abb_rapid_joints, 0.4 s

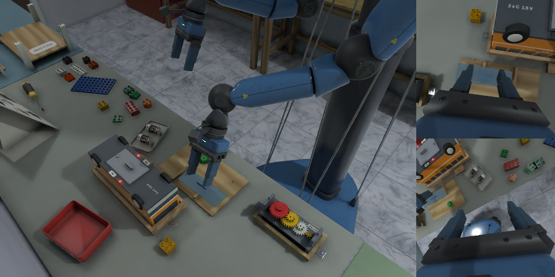R joints 31 -17 126 15 -88 161, 386 -333 1019, 43 4 -90, -15 -98 -12, 94. L joints -39 18 57 -32 -61 -121, 543 -24 873, 51 18 -84, 17 -98 -11, 54. Torso joints 845. Base. Camera 803 420 1568, -38 -57 -73, -81 59 -4
T_ROB_R: MoveAbsJ [30.9,-16.5,125.9,14.8,-88.4,161.5], vmax, fine, tool0;
T_ROB_R: g_MoveTo 94.0;
T_ROB_L: MoveAbsJ [-38.6,18.4,57.1,-31.7,-61.0,-121.5], vmax, fine, tool0;
T_ROB_L: g_MoveTo 54.0;
Set_torso [845.0];
Set_base [0.0,0.0,0.0];

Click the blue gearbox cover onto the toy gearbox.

T_ROB_R: MoveAbsJ [31.0,-16.5,125.8,14.9,-88.4,161.4], vmax, fine, tool0;
T_ROB_L: MoveAbsJ [-38.6,19.8,52.3,-32.5,-57.9,-119.6], vmax, fine, tool0;
Set_base [0.0,0.1,0.0];
